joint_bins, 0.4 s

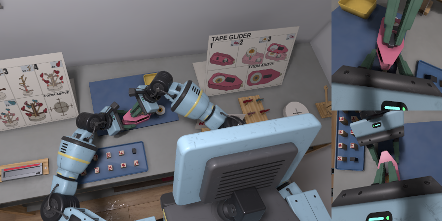R joints 114 -15 -65 39 -93 82 -53, 584 177 81, -12 49 -86, 97 23 0, 11. L joints 80 48 -44 92 -79 67 -52, 579 198 26, 17 -76 -63, -98 -22 0, 57. Torso joints 306. Base. Camera 161 274 1124, 36 -20 -91, -22 -97 13

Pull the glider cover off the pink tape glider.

124 167 133 166 135 141 127 1 130 130 129 131 129 130 132 109 128 128 128 128
